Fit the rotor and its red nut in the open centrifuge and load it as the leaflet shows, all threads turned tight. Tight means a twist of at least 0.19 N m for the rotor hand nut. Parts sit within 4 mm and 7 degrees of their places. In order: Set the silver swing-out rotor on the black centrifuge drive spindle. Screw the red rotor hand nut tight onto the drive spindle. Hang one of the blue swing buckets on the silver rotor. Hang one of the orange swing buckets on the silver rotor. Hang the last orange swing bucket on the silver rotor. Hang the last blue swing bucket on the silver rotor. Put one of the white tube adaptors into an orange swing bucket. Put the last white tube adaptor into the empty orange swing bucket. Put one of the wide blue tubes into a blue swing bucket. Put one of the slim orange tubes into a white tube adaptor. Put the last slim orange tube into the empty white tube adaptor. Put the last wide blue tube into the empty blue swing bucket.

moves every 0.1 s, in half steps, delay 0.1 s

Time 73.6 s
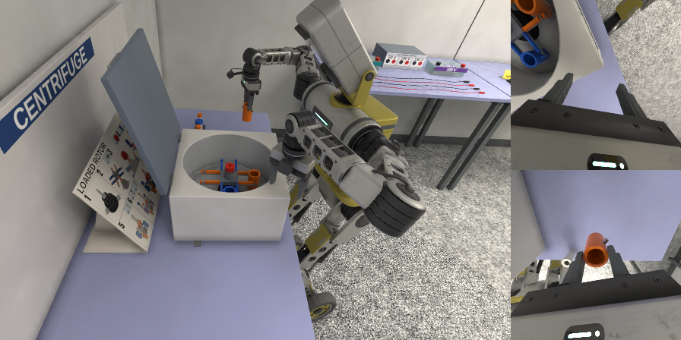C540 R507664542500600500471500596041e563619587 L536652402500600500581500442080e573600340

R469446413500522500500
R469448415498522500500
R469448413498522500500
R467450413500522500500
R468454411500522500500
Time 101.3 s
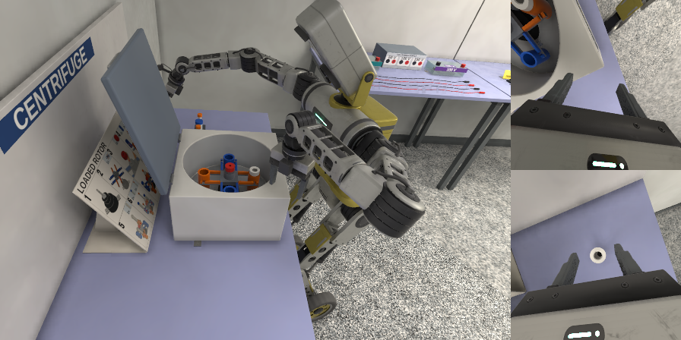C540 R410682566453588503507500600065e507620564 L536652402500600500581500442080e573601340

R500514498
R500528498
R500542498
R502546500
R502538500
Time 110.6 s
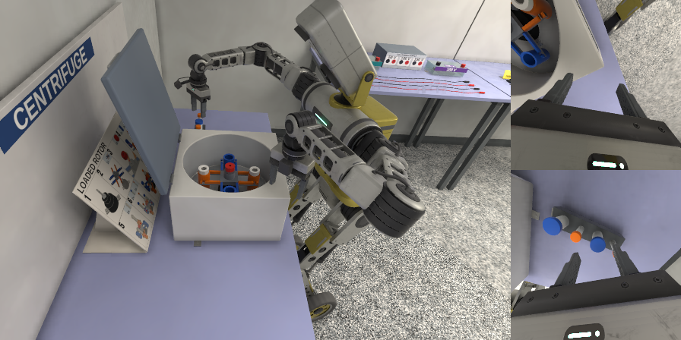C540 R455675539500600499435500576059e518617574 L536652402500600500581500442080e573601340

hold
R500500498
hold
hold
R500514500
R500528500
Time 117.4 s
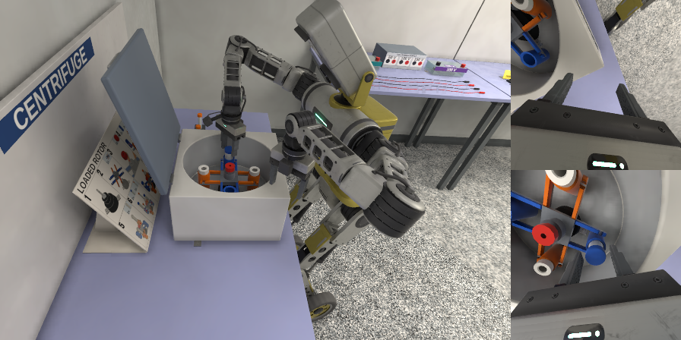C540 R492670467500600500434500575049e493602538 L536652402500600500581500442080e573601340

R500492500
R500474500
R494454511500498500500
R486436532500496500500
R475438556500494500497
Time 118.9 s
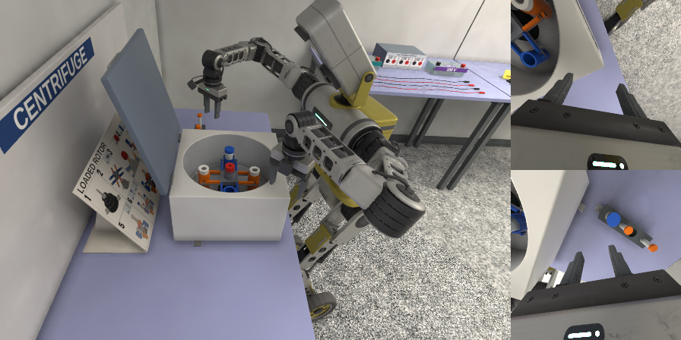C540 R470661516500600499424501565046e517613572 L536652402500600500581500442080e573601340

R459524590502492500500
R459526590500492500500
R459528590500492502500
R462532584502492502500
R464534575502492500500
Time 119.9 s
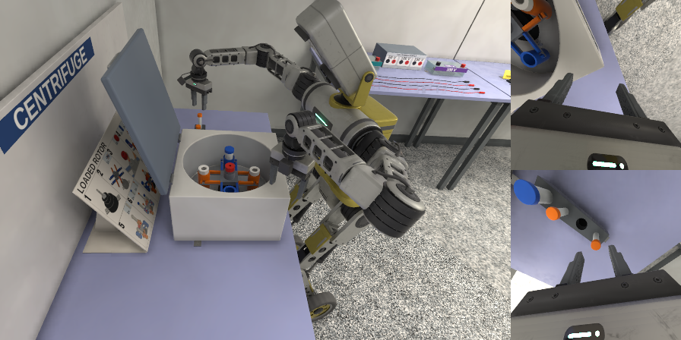C540 R454675552500600500417500556046e522619576 L536652402500600500581500442080e573601340

hold
hold
hold
R500512500
R500526500
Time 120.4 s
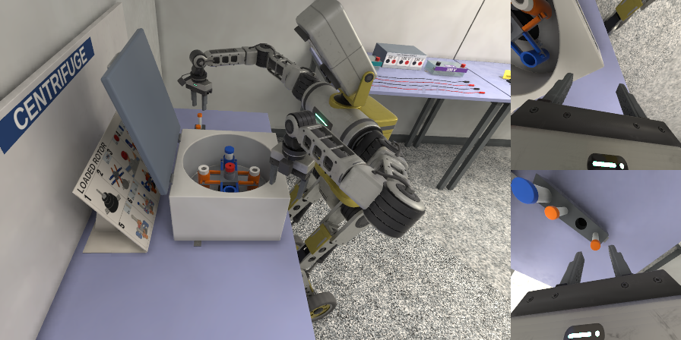C540 R454675552500600500417500556046e522619576 L536652402500600500581500442080e573601340

R500540500e498500498
R500546498e498500498
R502538500e498500498
R502526500
R500512500
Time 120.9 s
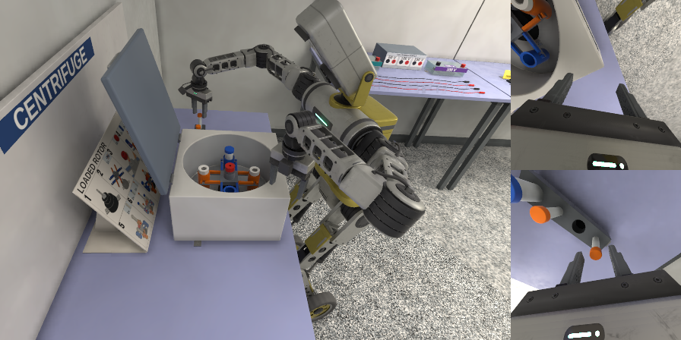C540 R454685552500600500417500556046e521619576 L536652402500600500581500442080e573601340

hold
hold
R500500500500500500472
hold
hold
hold
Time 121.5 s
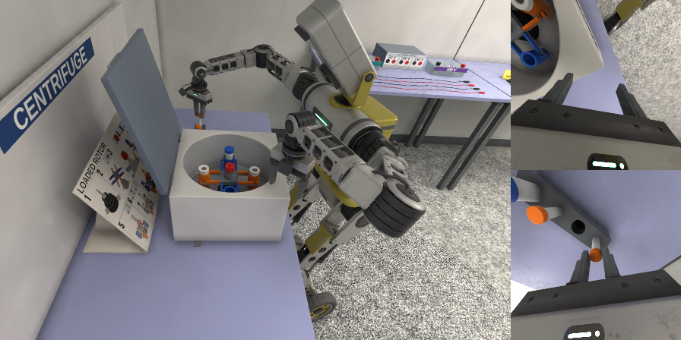C540 R454686552500600500417500556021e521619576 L536652402500600500581500442080e573601340

R500496500
R500480500500500500496
R500462500
R500450498
R503446494
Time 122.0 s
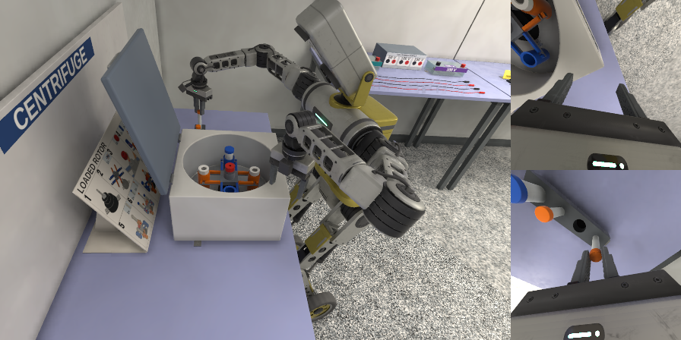C540 R454681552500600500417500556021e522619576 L536652402500600500581500442080e573601340

R513440476
R526436458
R535430443
R539428434
R539428430
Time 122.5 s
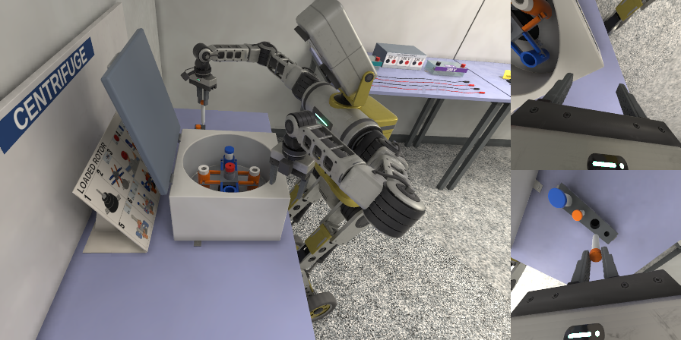C540 R460663542500600500417499556021e523617577 L536652402500600500581500442080e573601340

R542428428
R542430428
R542432428e481464482
R542434428
R544436425
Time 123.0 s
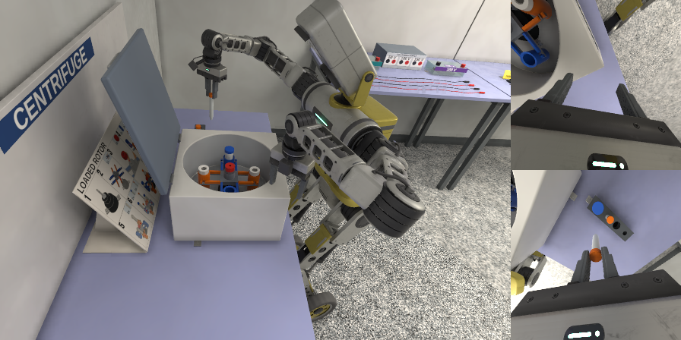C540 R471644522500600501417499556021e519611574 L536652402500600500581500442080e573601340

R547442421
R548448417
R550458416
R551468412
R553478410e475452449
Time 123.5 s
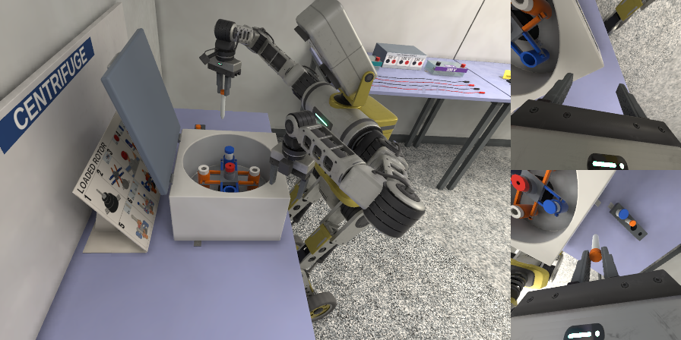C540 R485630500500600501417499556021e511600564 L536652402500600500581500442080e573601340

R554488408e478450445
R554500406
R554512406
R554522408
R551530410
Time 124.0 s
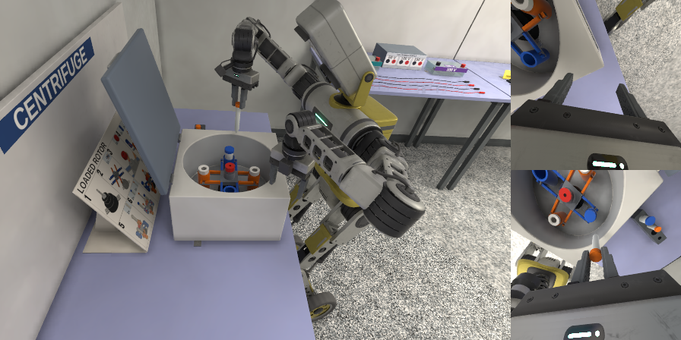C540 R499630475500600501417499556021e504588548 L536652402500600500581500442080e573601340

R551534412e480472419
R551536414e485474416
R548536419e487482416
R540536428e490492423
R528530450
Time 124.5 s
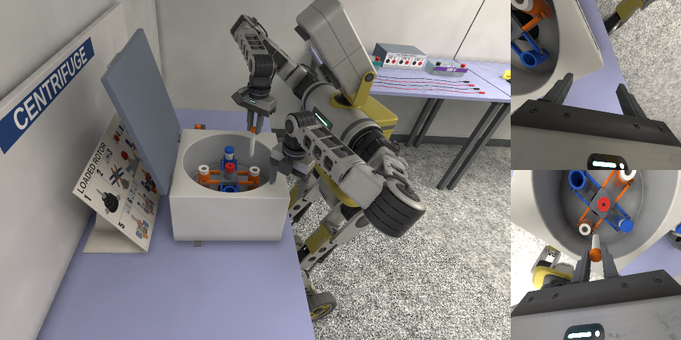C540 R513639452500600501417499556021e499581525 L536652402500600500581500442080e573600340

R515522472
R504512489
hold
hold
hold
R500508500
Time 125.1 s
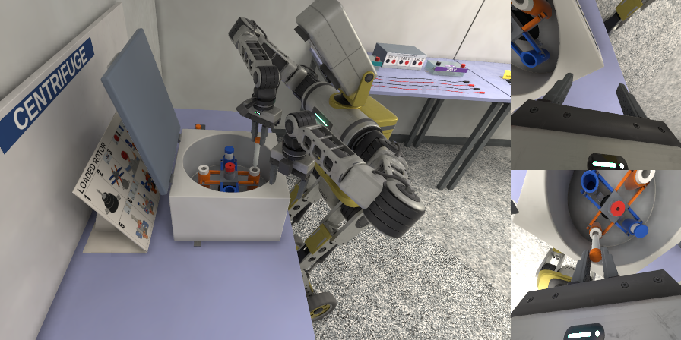C540 R516643447500600500417500556021e498581516 L536652402500600500581500442080e573601340

R502518500
R502522500
R500522500
R500526500
R500530500
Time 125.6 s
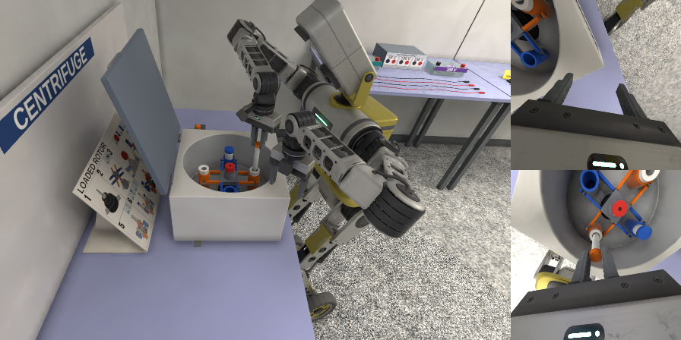C540 R516648447500600500417500556021e497582516 L536652402500600500581500442080e573601340

R500538500
R500548502
R500554500
R500552500
R500544500
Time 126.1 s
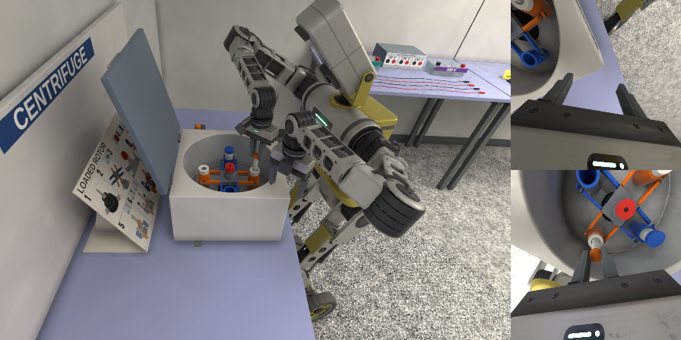C540 R516660447500600500417500556021e494587514 L536652402500600500581500442080e573601340

R500534500
R500524500
R500516500e501500496
R500508500
R500502500
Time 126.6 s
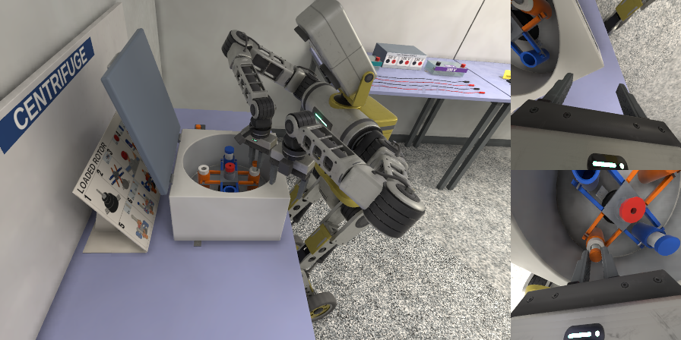C540 R516668447500600500417500556021e493590511 L536652402500600500581500442080e573601340

hold
hold
hold
R500500500500500500515
hold
hold
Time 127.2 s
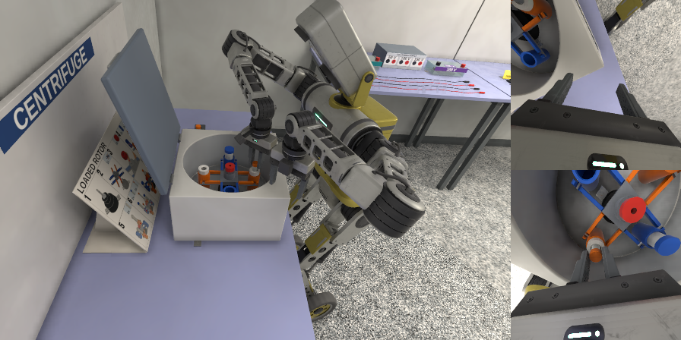C540 R516668447500600500417500556036e493590512 L536652402500600500581500442080e573601340

hold
R500494500
R500482500
R493472507
R484472519
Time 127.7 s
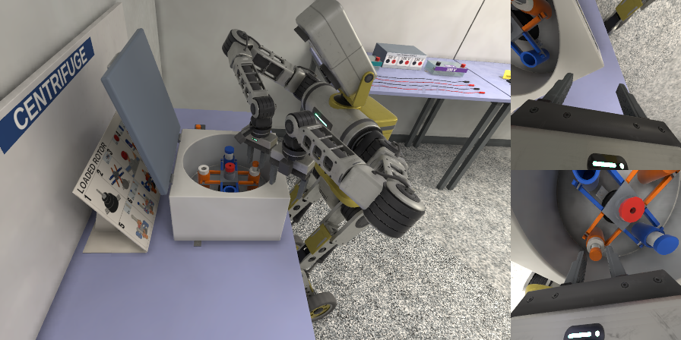C540 R516666447500600500417500556036e493589512 L536652402500600500581500442080e573601340

R470474539500500500510
R454472563
R443470577
R440470580
R440472580e526514592
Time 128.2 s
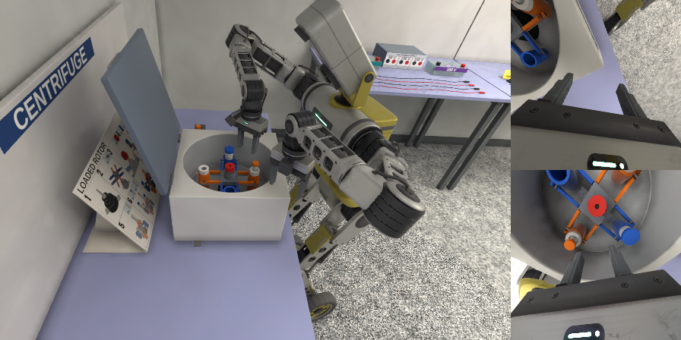C540 R506658460500600500417500556046e495590530 L536652402500600500581500442080e573601340

R438474580e531514585
R436482580
R436490582
R438498584
R438508582
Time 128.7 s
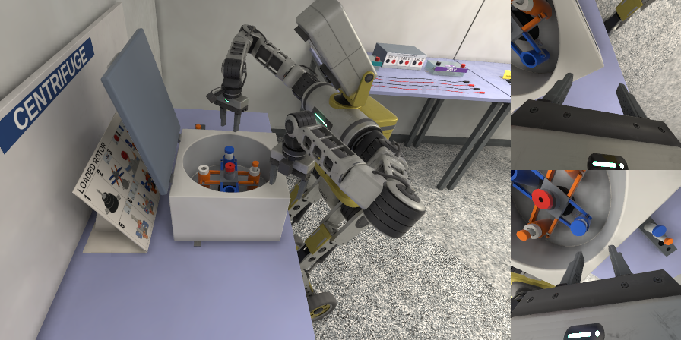C540 R490652482500600500417500556046e503596553 L536652402500600500581500442080e573601340

R438518582
R438526580e527526540
R439532578
R441536577
R443542577
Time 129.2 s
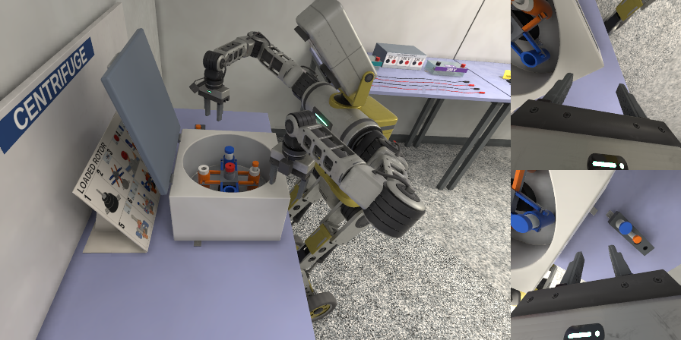C540 R471658506500600500417500556046e512607567 L536652402500600500581500442080e573601340

R443546575
R447550567
R454550561
R465544544
R481532527
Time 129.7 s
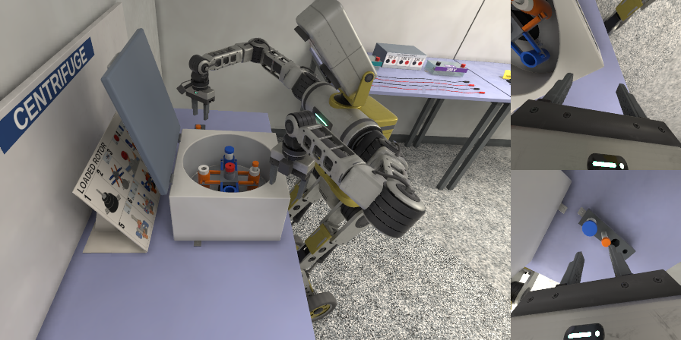C540 R459670523501600500417500556046e513612570 L536652402500600500581500442080e573601340

R492520511
hold
R500502500
hold
hold
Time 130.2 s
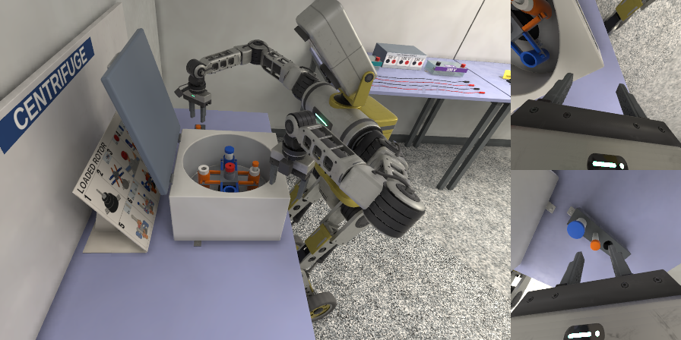C540 R456675527500600500417500556046e513613570 L536652402500600500581500442080e573601340

R500512500
R500526500
R500540500
R502546498
R502540498e496502497
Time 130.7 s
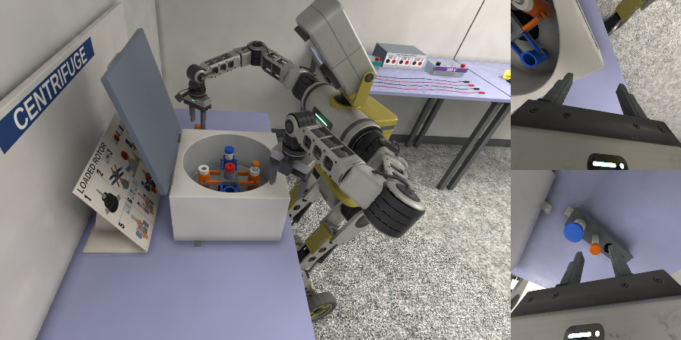C540 R456681527500600500417500556046e513614569 L536652402500600500581500442080e573601340

R500526500
R498510500
R500504500
hold
R500500500500500500472
hold
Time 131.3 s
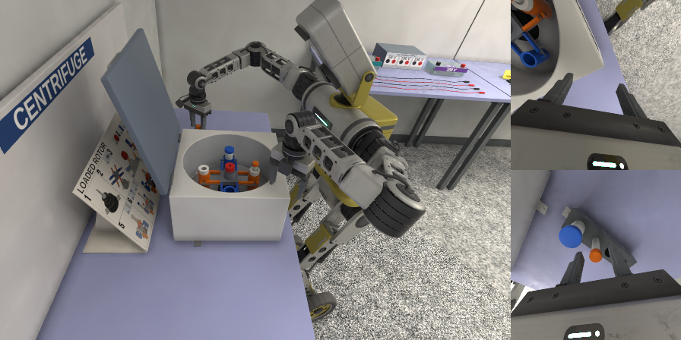C540 R456686527500600500417500556046e512615569 L536652402500600500581500442080e573601340

hold
hold
R500488500
R500470500500500500496
R500442498
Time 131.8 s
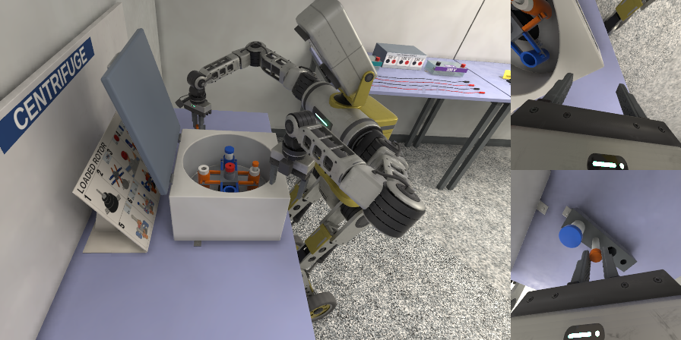C540 R456685527500600500417500556021e512615569 L536652402500600500581500442080e573601340

R501414496
R501394492
R503390482
R506396469e491462484
R508400457e486458477
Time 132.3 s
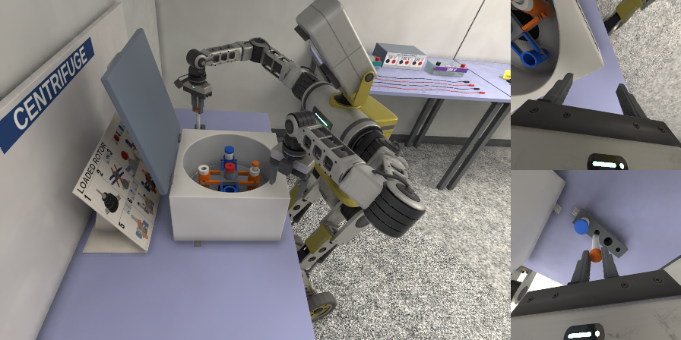C540 R457659524500600500417500556021e513608568 L536652402500600500581500442080e573601340

R512406445e480456468
R515416432e477454461
R515424421
R516432413
R517444408
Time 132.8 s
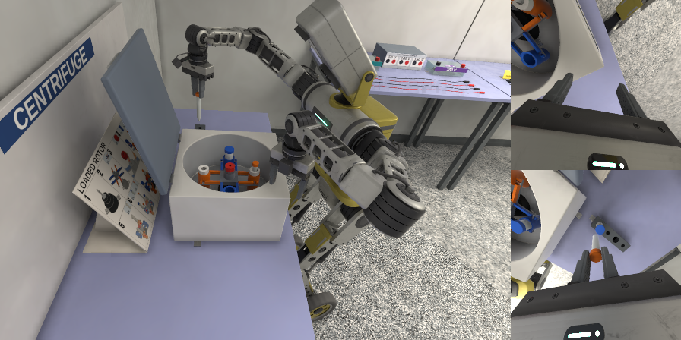C540 R460638509500600500417500556021e508598560 L536652402500600500581500442080e573600340

R518454402
R521468398e478460433
R522482394e481466429
R520500394e479476427
R520518394
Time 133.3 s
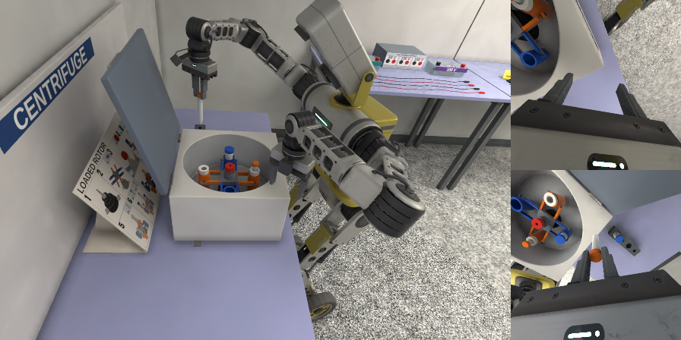C540 R465627482500600501417500556021e501587542 L536652402500600500581500442080e573601340

R519532398
R519542400
R518546406
R518548414
R514542434
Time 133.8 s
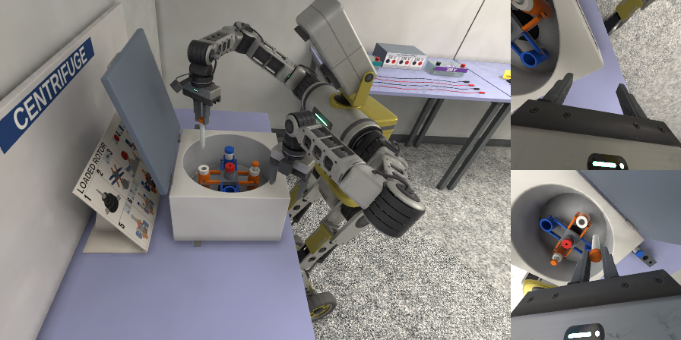C540 R470636454500600501417500556021e495587521 L536652402500600500581500442080e573601340

R508532459
R503520482
R501508494
hold
hold
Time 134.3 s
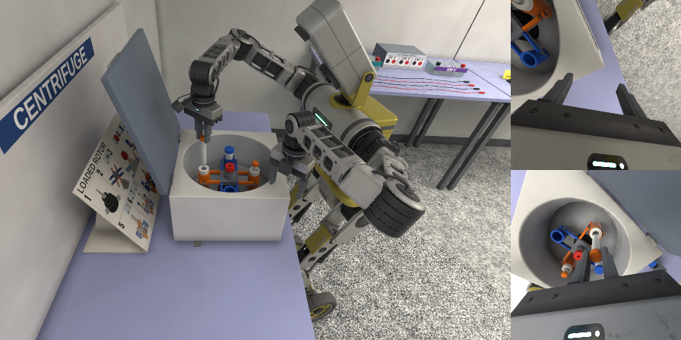C540 R472643444500600500417500556021e493589513 L536652402500600500581500442080e573601340

hold
R498508502e502496502
R498518502
R500522500
R500524500
R500524500
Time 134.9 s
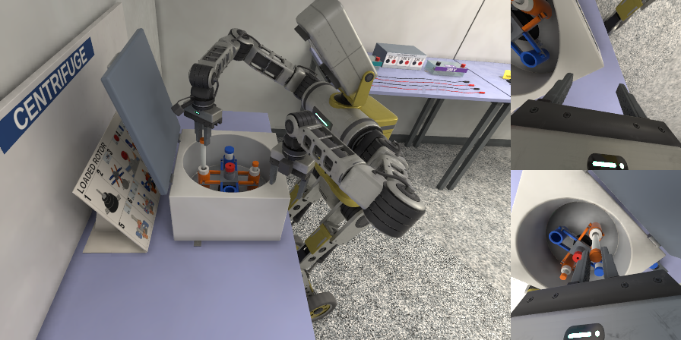C540 R472647444500600500417500556021e493590513 L536652402500600500581500442080e573601340

R500528500
R500540502
R500550500
R500554500
R500552500
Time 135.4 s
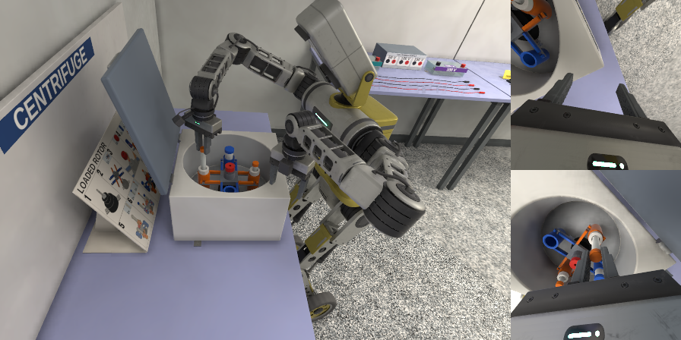C540 R472656444500600500417500556021e491594513 L536652402500600500581500442080e573601340

R500544500
R500534500
R500524500
R500518500
hold
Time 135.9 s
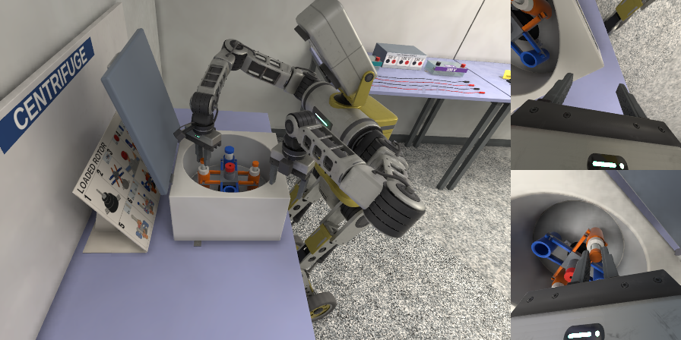C540 R472666444500600500417500556021e489599513 L536652402500600500581500442080e573601340

hold
hold
R500502500500500502515
hold
hold
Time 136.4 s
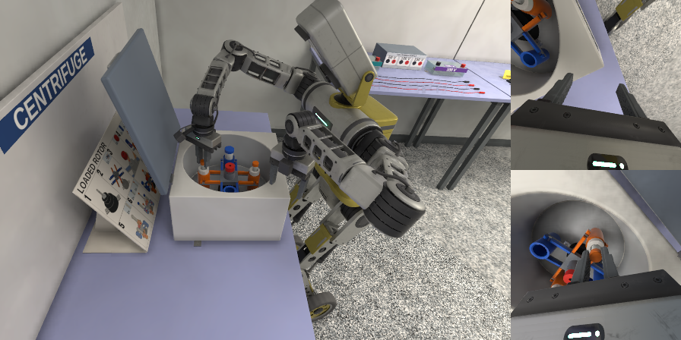C540 R472668444499600500417499556036e489599513 L536652402500600500581500442080e573601340

hold
R500496500
R500486500
R499476504
R501472518
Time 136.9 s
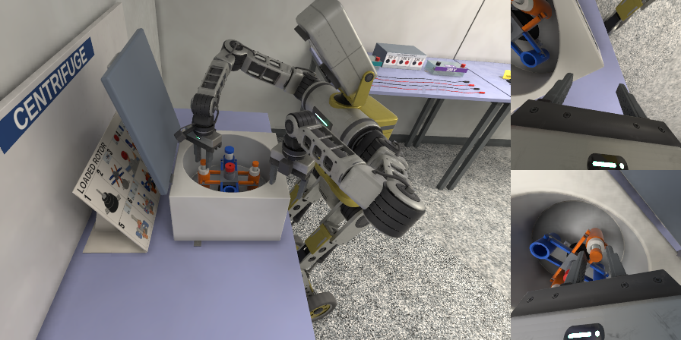C540 R472667444499600500417499556036e489598513 L536652402500600500581500442080e573601340

R501474539500500498523
R498472565e513482561
R498468587
R498466599
R499470604
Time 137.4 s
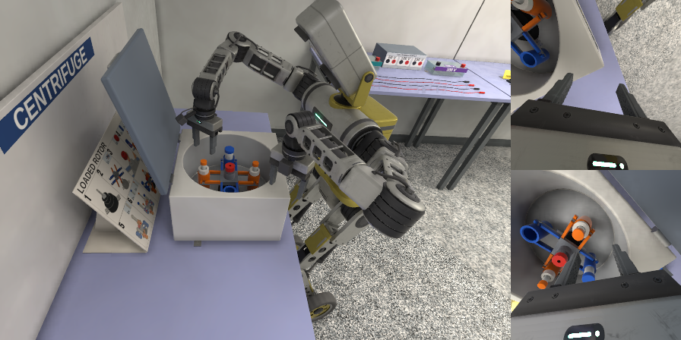C540 R472659457500600500417500556059e492595526 L536652402500600500581500442080e573601340

R497474603
R493478602
R487488603
R483502603e539520574
R474520597e535524561
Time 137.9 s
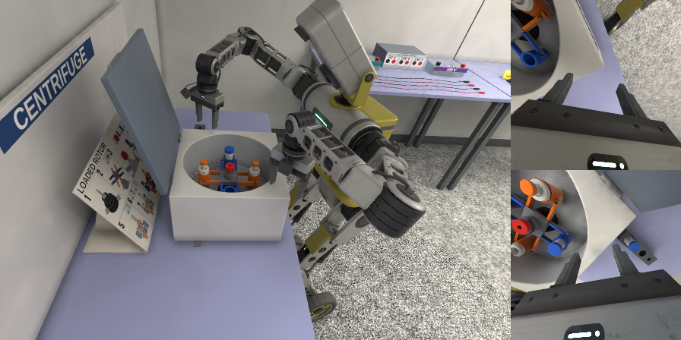C540 R470653488500600500417500556059e503598555 L536652402500600500581500442080e573601340

R467538588
R459558576
R458570563
R462572552
R470568543
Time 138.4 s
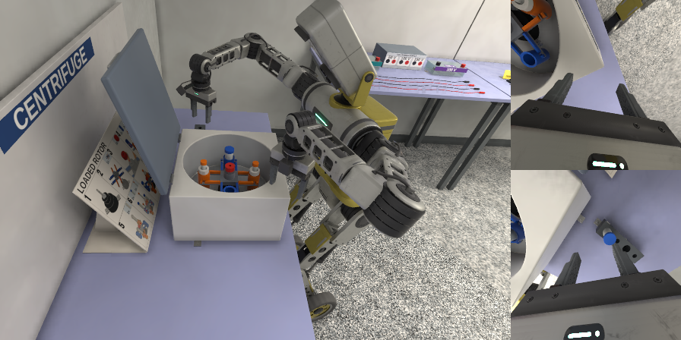C540 R460666509500600500417500556059e508608563 L536652402500600500581500442080e573601340

R481552527
R492534513
R497514504
hold
R500500500
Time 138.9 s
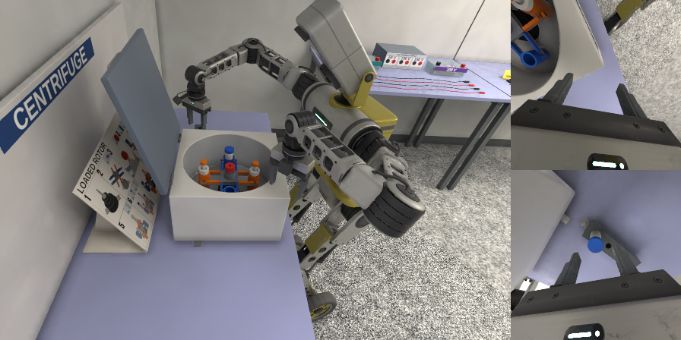C540 R457676514500600500417500556059e508610564 L536652402500600500581500442080e573601340

hold
R500502500
R500512500
R500526500
R500540498e496504497
R500546498e495502495
R500538500e496506497
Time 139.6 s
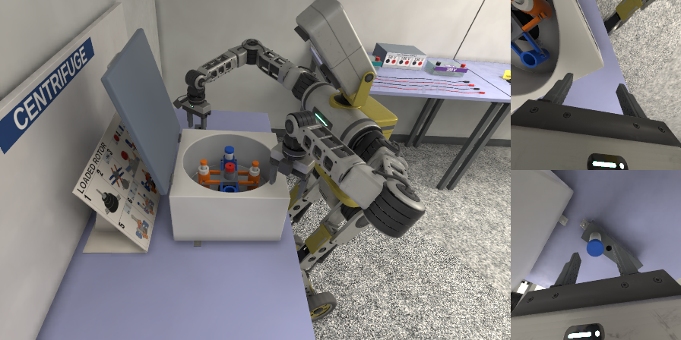C540 R457683514500600500417500556059e507611563 L536652402500600500581500442080e573601340

R502526500
hold
R500504500
hold
R500500500500500500472
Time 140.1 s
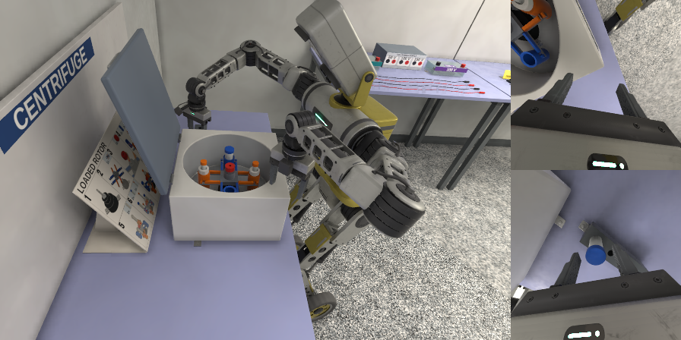C540 R457688514500600500417500556059e506613563 L536652402500600500581500442080e573601340

hold
hold
hold
R500488500
R500470500500500500496
